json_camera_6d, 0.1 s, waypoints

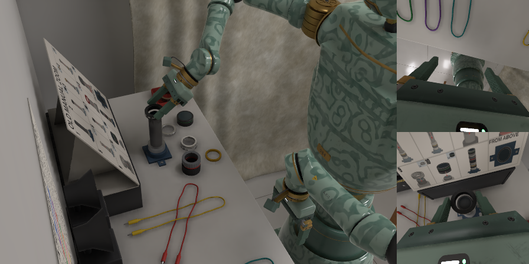R -132 -72 1366, -73 65 23, -36 -64 68, 59. L 231 233 1162, -2 73 68, -40 -63 67, 110. Base. Camera 1874, 2 -73 -68
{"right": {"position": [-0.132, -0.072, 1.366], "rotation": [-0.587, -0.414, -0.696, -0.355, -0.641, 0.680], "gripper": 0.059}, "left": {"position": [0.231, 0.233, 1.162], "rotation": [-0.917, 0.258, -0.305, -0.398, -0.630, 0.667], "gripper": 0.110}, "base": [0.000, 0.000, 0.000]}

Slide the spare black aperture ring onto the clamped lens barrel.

{"right": {"position": [-0.130, -0.066, 1.371], "rotation": [-0.591, -0.420, -0.689, -0.344, -0.641, 0.686], "gripper": 0.049}, "left": {"position": [0.231, 0.233, 1.161], "rotation": [-0.917, 0.257, -0.305, -0.398, -0.630, 0.667], "gripper": 0.110}, "base": [0.000, 0.000, 0.000]}
